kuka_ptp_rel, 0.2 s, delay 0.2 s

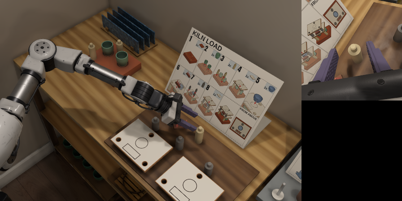R joints -18 100 101 106 -69 -26 146, 704 -447 129, 26 -77 -58, -95 -31 0, 52. Torso joints 619. Base. Camera -38 -662 1154, 57 30 -77, 45 -89 -1

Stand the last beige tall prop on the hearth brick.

; hold
